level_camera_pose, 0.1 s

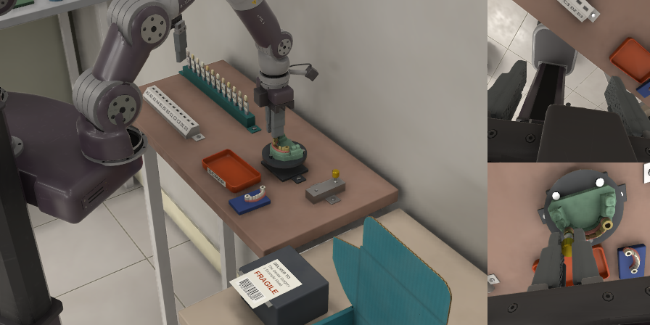R 37 960 1488, 0 100 0, 44 0 -90, 14. L -220 808 1603, 0 100 0, 86 0 -50, 94. Base. Camera 1061, -2 58 82, 100 4 0
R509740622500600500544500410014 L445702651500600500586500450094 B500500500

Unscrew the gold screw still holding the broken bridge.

R509740622500600500532500405025
